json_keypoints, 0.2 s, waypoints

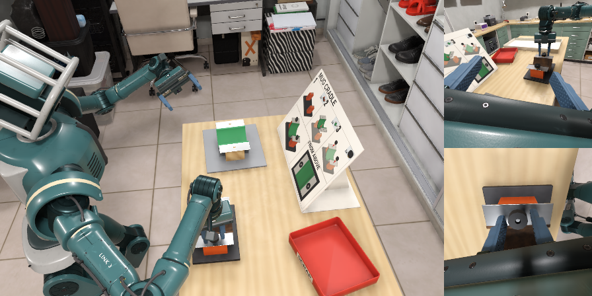R 373 -315 90, 0 0 -100, -99 15 0, 38. L 467 124 265, 11 -99 -7, -94 -8 -33, 110. Base. Camera 207 -893 997, 25 68 -69, 91 -41 -6
{"right": {"points": [373.5, -315.9, 209.7, 402.3, -319.8, 89.6, 344.6, -311.0, 89.7]}, "left": {"points": [453.3, 242.8, 273.0, 405.7, 118.4, 243.4, 528.0, 129.3, 285.9]}, "base": [0.0, 0.0, 0.000]}

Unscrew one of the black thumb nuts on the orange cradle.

{"right": {"points": [373.3, -315.8, 209.6, 383.4, -316.8, 89.6, 363.3, -313.7, 89.6]}, "base": [-0.1, 0.3, 0.000]}
